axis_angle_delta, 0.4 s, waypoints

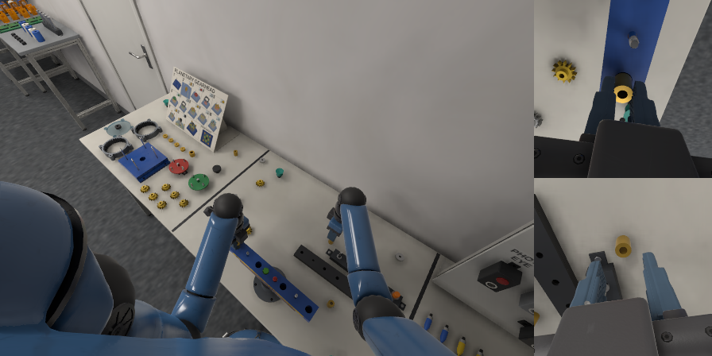R 557 -87 82, 0 0 -100, 93 -38 0, 41. L 387 228 132, -1 -1 -100, -93 38 1, 18. Base. Camera 102 24 908, 59 20 -78, 32 -95 0

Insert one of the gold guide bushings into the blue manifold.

left position: 0.0 0.0 -0.4; rotation: 0.93 -0.36 0.02 0.2; gripper: 0.9
base: 0.0 0.0 0.0
